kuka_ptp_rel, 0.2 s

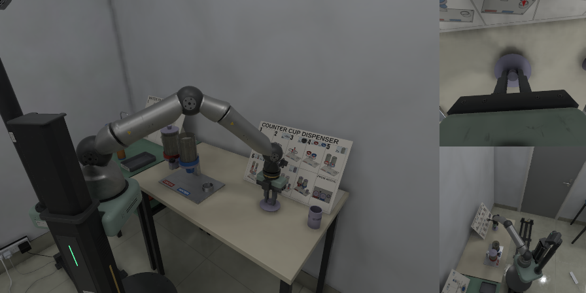R joints 71 61 -6 73 7 47 -48, 212 -615 30, 0 0 -100, -50 -86 0, 22. Torso joints 526. Base. Camera -653 -601 700, 88 19 -44, 19 -98 -5

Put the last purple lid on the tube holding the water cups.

PTP_REL {A1 -0.01, A2 -0.23, A3 -0.01, A4 0.09, A5 -0.01, A6 0.13, A7 0.00}
GRIP(0.0)
